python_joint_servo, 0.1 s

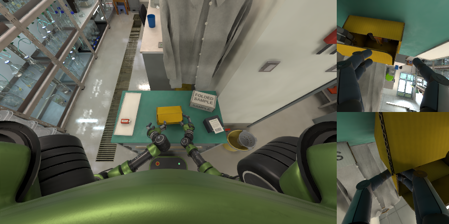R joints -26 -18 77 -112 -47 39, 487 -110 92, 92 40 -6, -39 92 10, 0, tips 0 -8 144, 12 6 146, -12 8 146. L joints -53 -23 116 -55 -97 -21, 390 81 153, 76 -10 -65, 2 99 -13, 89, tips 0 54 145, 12 -53 146, -12 -53 147. Torso joints 806. Base. Head 0 63. Camera 93 0 931, 45 0 -89, 0 -100 0
right.servo_j([-0.461, -0.314, 1.349, -1.957, -0.825, 0.675])
right.gripper.move(0.000)
right.move_thumb(0.000, -0.008, 0.144)
right.move_index(0.012, 0.006, 0.146)
right.move_middle(-0.012, 0.008, 0.146)
left.servo_j([-0.932, -0.397, 2.018, -0.953, -1.697, -0.366])
left.gripper.move(0.089)
left.move_thumb(0.000, 0.054, 0.145)
left.move_index(0.012, -0.053, 0.146)
left.move_middle(-0.012, -0.053, 0.147)
torso.move(0.806)
base.move(0.000, 0.000, 0.000)
head.move(0.001, 1.101)

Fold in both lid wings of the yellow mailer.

right.servo_j([-0.461, -0.312, 1.347, -1.960, -0.824, 0.678])
right.move_thumb(0.000, 0.007, 0.137)
right.move_index(0.012, -0.009, 0.138)
right.move_middle(-0.012, -0.009, 0.138)
left.servo_j([-0.645, -0.262, 2.092, -0.709, -1.669, -0.820])
left.gripper.move(0.090)
left.move_middle(-0.012, -0.053, 0.146)
head.move(0.002, 1.101)
